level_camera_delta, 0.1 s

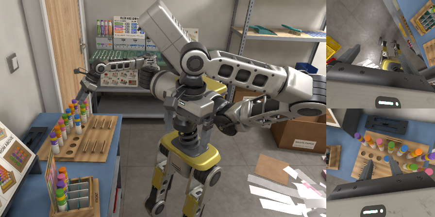R -409 627 1136, -50 82 -29, -50 1 86, 44. L 76 372 508, 0 100 0, -67 0 74, 110. Base. Camera 865, 3 50 87, 100 -6 0

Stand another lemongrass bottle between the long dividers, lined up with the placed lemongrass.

R493514554501507500500 L500500500 B500500500
